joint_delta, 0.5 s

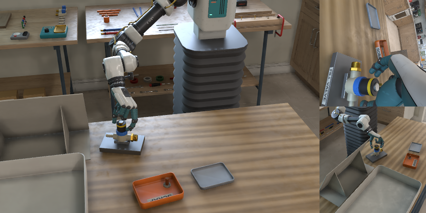R joints 11 52 96 58 -60 -48, 511 -489 103, 29 -34 -89, 74 68 -1, 59, tips 15 9 124, 24 83 125, 7 83 125, -10 41 62, -22 40 55. Torso joints 386. Base. Camera 1709 -544 945, -83 14 -54, 17 99 0

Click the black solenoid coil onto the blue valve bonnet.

R507527524515483526499t500502500i500500500m500500500r500500503l501500504 B500500500
